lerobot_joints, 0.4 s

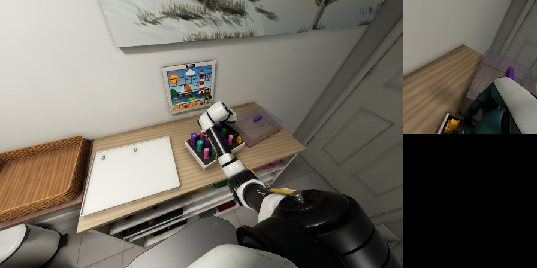R joints 26 16 86 -24 -86 84, 543 -449 102, 34 -5 -94, 8 -99 8, 2, tips 16 34 124, 16 57 126, 6 45 62, -10 43 56, -22 42 51. Torso joints 398. Base. Head -29 46. Camera 68 -43 640, 60 -33 -73, -48 -88 0
{"j1.pos": 25.6, "j2.pos": 16.0, "j3.pos": 86.1, "j4.pos": -23.9, "j5.pos": -86.4, "j6.pos": 83.7, "grip.pos": 2, "thumb_x.pos": 15.9, "thumb_y.pos": 34.2, "thumb_z.pos": 124.4, "index_x.pos": 15.8, "index_y.pos": 57.2, "index_z.pos": 125.7, "middle_x.pos": 6.4, "middle_y.pos": 45.3, "middle_z.pos": 62.4, "ring_x.pos": -10.2, "ring_y.pos": 43.0, "ring_z.pos": 55.9, "little_x.pos": -22.1, "little_y.pos": 42.2, "little_z.pos": 50.5, "t1.pos": 397.5, "forward.pos": 0.0, "left.pos": 0.0, "turn_left.pos": 0.0, "pan.pos": -28.6, "tilt.pos": 45.8}

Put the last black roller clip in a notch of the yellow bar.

{"j1.pos": 25.4, "j2.pos": 16.0, "j3.pos": 85.5, "j4.pos": -24.0, "j5.pos": -85.7, "j6.pos": 84.1, "grip.pos": 0, "thumb_x.pos": 15.9, "thumb_y.pos": 46.0, "thumb_z.pos": 120.9, "index_x.pos": 17.8, "index_y.pos": 44.8, "index_z.pos": 121.3, "middle_x.pos": 6.4, "middle_y.pos": 45.4, "middle_z.pos": 62.3, "ring_x.pos": -10.6, "ring_y.pos": 42.5, "ring_z.pos": 55.7, "little_x.pos": -21.7, "little_y.pos": 42.2, "little_z.pos": 50.4, "t1.pos": 397.5, "forward.pos": 0.0, "left.pos": -0.1, "turn_left.pos": 0.0, "pan.pos": -28.6, "tilt.pos": 45.8}
